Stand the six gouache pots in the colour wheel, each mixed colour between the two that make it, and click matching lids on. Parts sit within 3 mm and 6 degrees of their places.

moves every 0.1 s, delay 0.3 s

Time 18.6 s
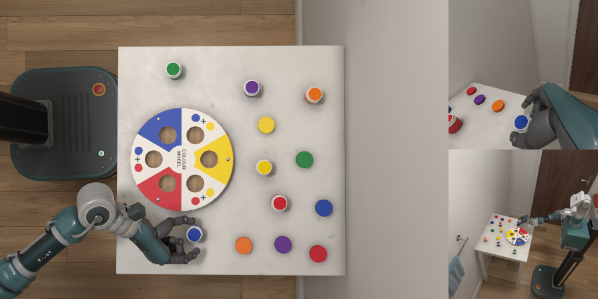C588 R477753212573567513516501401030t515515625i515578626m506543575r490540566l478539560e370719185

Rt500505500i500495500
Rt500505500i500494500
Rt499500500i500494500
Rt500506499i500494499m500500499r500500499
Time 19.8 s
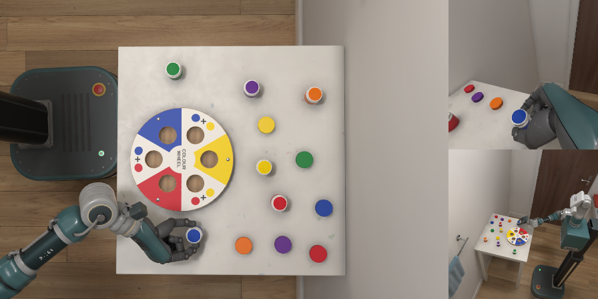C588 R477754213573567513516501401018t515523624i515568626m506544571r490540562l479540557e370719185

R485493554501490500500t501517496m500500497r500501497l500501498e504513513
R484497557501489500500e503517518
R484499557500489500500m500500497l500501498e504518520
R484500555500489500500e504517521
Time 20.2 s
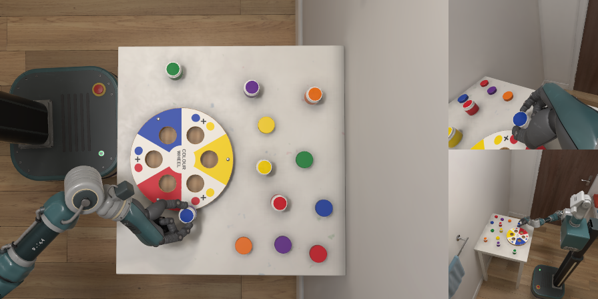C588 R473746226571568520525502403015t515525624i515566625m506544567r490540559l479540554e372721187

R486501553500489500500m500501498r499501499l500501499e504516522
R487503547500491500500e502514520
R489504539501492500500e501511517
R492505527501494500500e500507511
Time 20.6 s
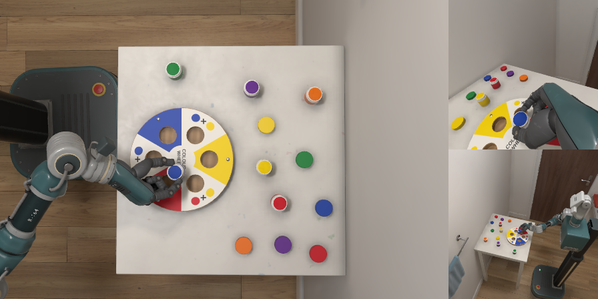C588 R467745249567568530539502408015t515525624i515566625m506544564r490541557l479541552e374729195

R495507516e498504505
R497507507t501515496i502487496r500501499l500500499
Rt501509498i501492498
Rt501508499i501494499
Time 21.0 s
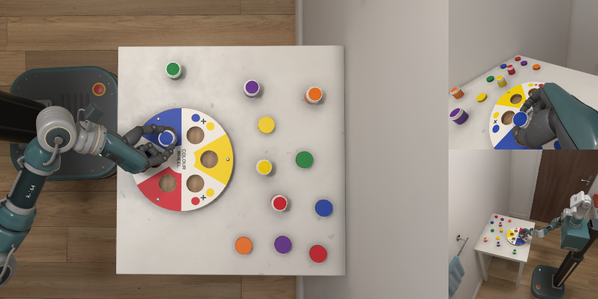C588 R463747265563567538549503413015t515525624i515566625m506545563r490542556l478542551e374734203

R499499501i501493499
Rr500500501l501500501
Rt501507498
hold
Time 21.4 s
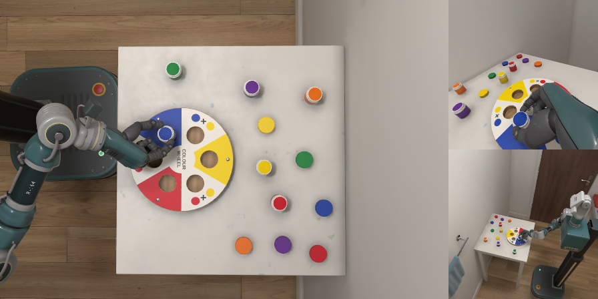C588 R462749267563567539550503413016t515525624i515567625m506545563r490543556l478542551e374734204

R499500500
R498505500
R498510500
R499511501
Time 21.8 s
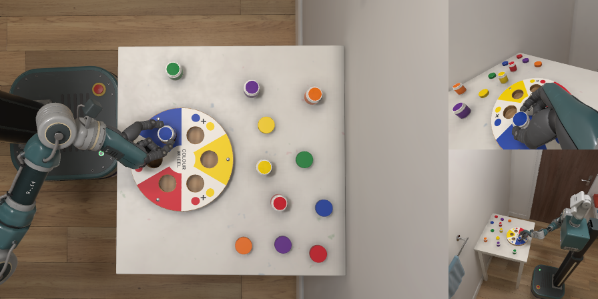C588 R462749267563567539550503413016t515524624i515567625m506545563r490543557l478542551e374734204

R499509501
hold
hold
Rt501510498i501491497
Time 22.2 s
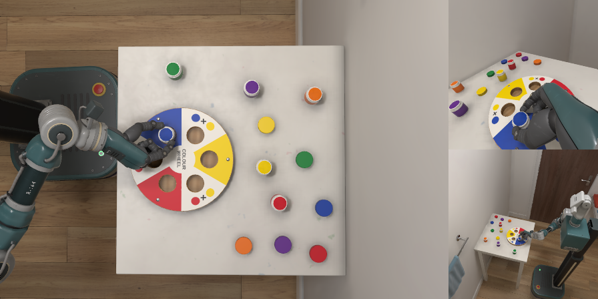C588 R462752267563567539550503413016t515524624i515567626m506545563r490543557l478542551e373734204

Rt501508499i501493498r500500499
Rt501510498i501491498
Rt500505499i500496499
Rt500500499i500500501r500500501
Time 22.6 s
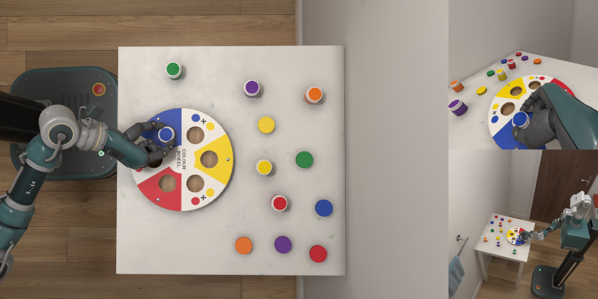C588 R462753267563567539550503413016t515524624i516566625m506545563r490543557l478542552e372734204

R500500501t500499500i500501500
Rt500499500i500502500
R500499501t500498500i500503500
R500498501t500498500i500503500
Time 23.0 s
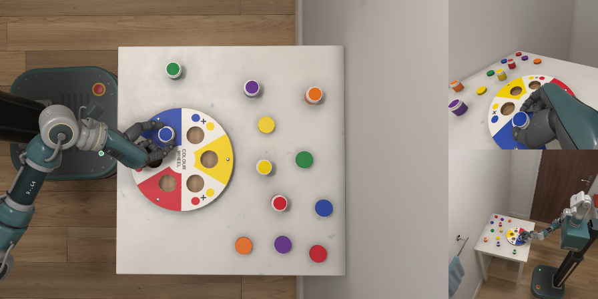C588 R462753267563567539550503413018t515523624i516567626m506545563r490543557l478542551e372734204

R500493502t500491500i500510500m500499504r500499502l500499501
R500487504t500491500i499511500m500499507r500498504l500500503
R500484513499497499500t500493500m500499509r500499504l500499503e510502505
R502485526499493499500e516505512
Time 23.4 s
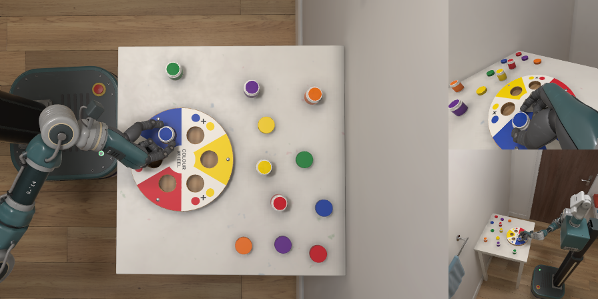C588 R462753267563568539550503413021t515521624i516570625m506545563r490543557l478542552e372734204

R504489538499490499500m500500504r500500502l501498504e519508518
R505493545500489500500m500500502r500500502e519509523
R505497547500489500500r500500502e519508524
R505499547500488499500m500500501r500500502l500500502e518507524
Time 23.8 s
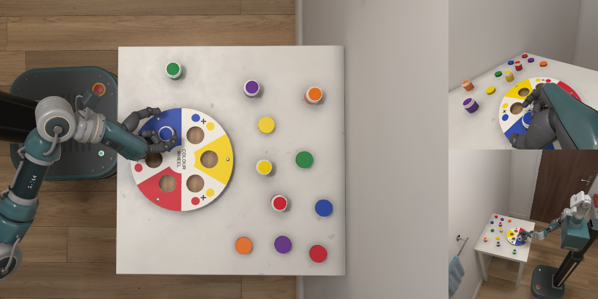C588 R463747273561567542555502416034t515513624i515580626m506543572r490541561l478540555e376735206

R504502544499489499500r500500502l500500502e516505521
R503504538499490499500
R503506528500493500500r500499501
R501508516500496500500r500499501
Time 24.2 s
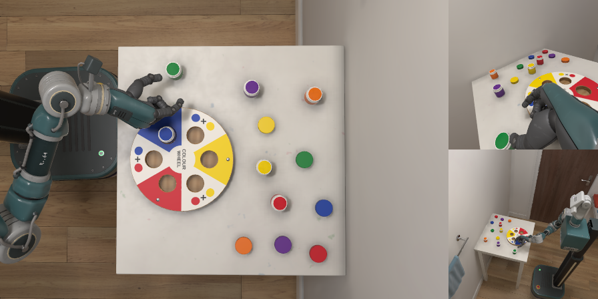C588 R465746292554567550567501426034t515513624i515580626m506543574r490541564l479539558e384739216

R500506507500498500500
hold
hold
hold
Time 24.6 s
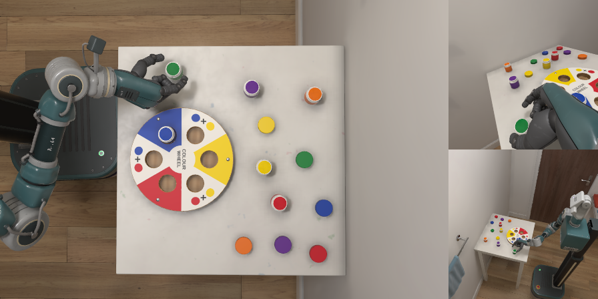C588 R466749302550567554573501432034t515513624i515580626m506543574r490540566l479539560e387740223

R498509500501500500500t500505500i500495500
R498517500
R498519500t500505500i500495500
R498514501t500504500i500495500e498500496
R499509501t500504500i500494500
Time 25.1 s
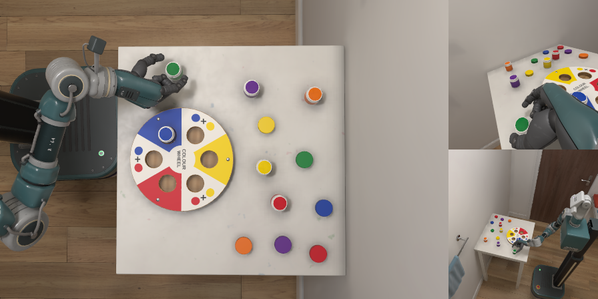C588 R466750302550567555573501432033t515513624i515580626m506543574r490540566l479539560e387740222

Ri500494500
Rt500504500i500494500
Rt500504500i500494500
Rt500501500i500499500
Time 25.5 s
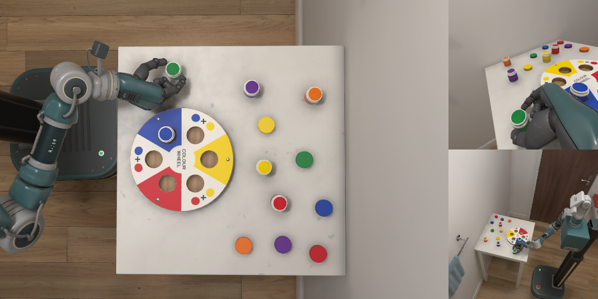C588 R465756302550567555573502432024t515519624i515573626m506543574r490540566l479539560e385741221

R499500501t501505499i501493498m500500499l500500499
Rt501512497i502487496m500500497r500500497l500500497
Rt501518496i502482495l501500497
R499499501i502484495m500500497r500500497
R499495500i502483495m500500497r500500497l501501497
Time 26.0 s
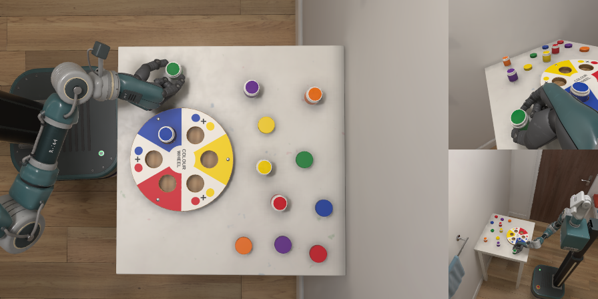C588 R465756302550567555573502432020t515521624i515569626m507543574r490540566l479539560e385740221

R500489499m500500497
R502483492500502500500m500500497r500500497
R505480483500504500500t502518496m500500497r500500497l500500498
R507482473500507500500e502495487
